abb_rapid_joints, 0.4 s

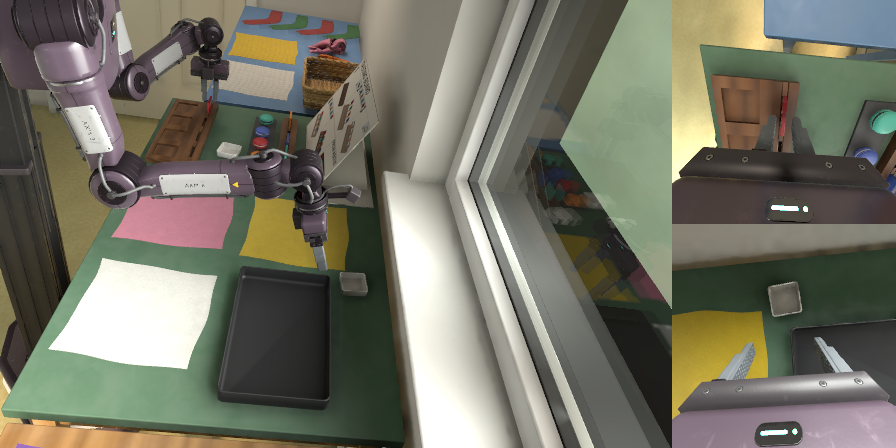R joints 10 3 13 94 -3 -87 4, 548 -336 94, 29 -8 -96, -24 -97 0, 85. L joints 10 -9 56 103 -51 -107 -110, 361 442 68, 0 0 -100, 97 -24 0, 22. Torso joints 795. Base. Camera 246 -1150 846, 29 74 -61, 96 -25 16
T_ROB_R: MoveAbsJ [9.9,2.9,12.9,94.2,-3.3,-87.2,4.3], vmax, fine, tool0;
T_ROB_R: g_MoveTo 85.4;
T_ROB_L: MoveAbsJ [10.0,-8.8,56.2,102.6,-51.1,-106.8,-110.0], vmax, fine, tool0;
T_ROB_L: g_MoveTo 22.1;
Set_torso [795.0];
Set_base [0.0,0.0,0.0];

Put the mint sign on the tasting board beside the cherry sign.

T_ROB_R: MoveAbsJ [9.9,2.9,12.9,94.3,-3.3,-87.2,4.3], vmax, fine, tool0;
T_ROB_L: MoveAbsJ [10.1,-11.1,46.7,106.3,-45.4,-111.1,-106.7], vmax, fine, tool0;
Set_base [-0.2,0.2,0.0];
